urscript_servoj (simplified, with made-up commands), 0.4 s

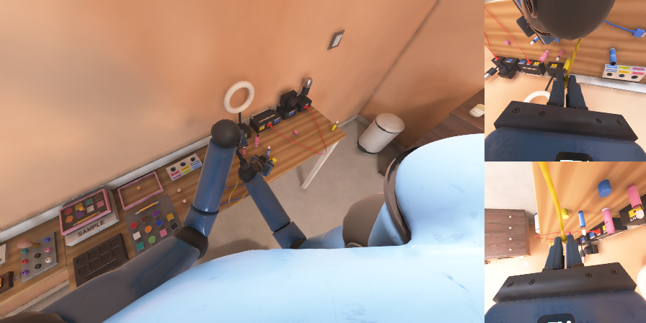R joints -13 -4 105 -45 -80 66, 502 -277 922, 45 -61 -65, 80 60 -1, 11. L joints -41 25 108 -7 -106 38, 508 -124 1089, 42 -21 -88, 3 98 -21, 11. Torso joints 745. Base. Camera 96 -21 1656, 51 -16 -85, -30 -95 0
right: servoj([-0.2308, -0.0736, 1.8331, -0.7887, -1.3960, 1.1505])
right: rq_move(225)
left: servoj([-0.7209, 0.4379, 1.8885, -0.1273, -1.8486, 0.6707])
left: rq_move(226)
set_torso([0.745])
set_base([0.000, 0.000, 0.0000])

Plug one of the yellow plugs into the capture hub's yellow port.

right: servoj([0.0427, -0.1302, 1.9449, -0.4773, -1.0829, 0.6216])
right: rq_move(254)
left: servoj([-0.8330, 0.4889, 1.8565, -0.1979, -1.8643, 0.8071])
left: rq_move(255)
